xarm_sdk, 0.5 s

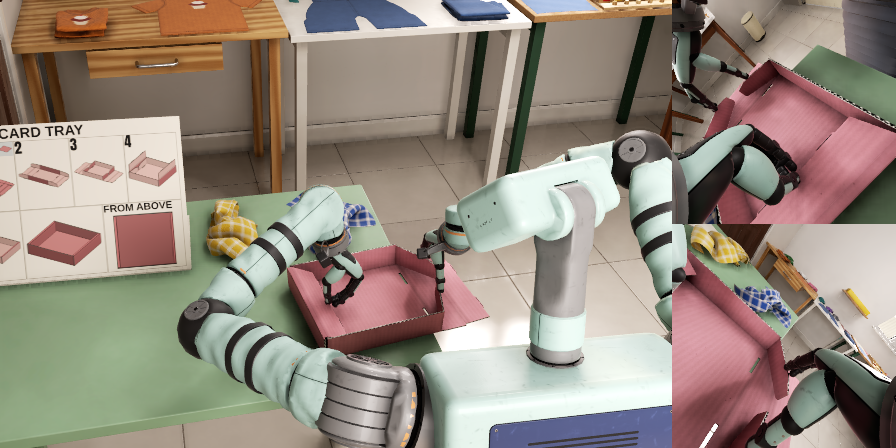R 582 4 55, 2 0 -100, 100 5 2, 81, tips 13 -11 103, 18 89 104, 4 89 105. L 539 200 38, -6 37 -93, -17 91 37, 1, tips 14 -29 101, 17 -43 104, 3 -43 105. Base. Camera -542 397 972, 81 -15 -57, -16 -99 3
right.set_servo_cartesian([582.2, 3.6, 54.9, 178.8, 0.3, 93.1])
right.set_gripper_position(850)
right.move_thumb(13.3, -11.0, 103.0)
right.move_index(17.9, 89.0, 104.3)
right.move_middle(3.6, 89.3, 104.5)
left.set_servo_cartesian([539.0, 200.1, 38.0, 158.3, 0.2, -169.8])
left.set_gripper_position(11)
left.move_thumb(14.1, -29.1, 101.4)
left.move_index(17.2, -42.7, 104.1)
left.move_middle(3.5, -42.8, 104.9)
base.move(0.0, 0.0, 0.0)

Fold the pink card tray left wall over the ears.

right.set_servo_cartesian([581.9, 3.9, 54.6, 178.7, 0.2, 93.1])
right.move_thumb(12.3, -10.0, 103.1)
right.move_index(17.9, 89.2, 104.5)
right.move_middle(3.6, 90.0, 104.7)
left.set_servo_cartesian([537.6, 205.8, 40.0, 156.3, 0.0, -169.8])
left.set_gripper_position(99)
left.move_thumb(13.1, -21.3, 103.3)
left.move_index(17.2, -42.6, 104.1)
left.move_middle(3.3, -43.2, 104.0)
base.move(0.0, 0.1, 0.0)
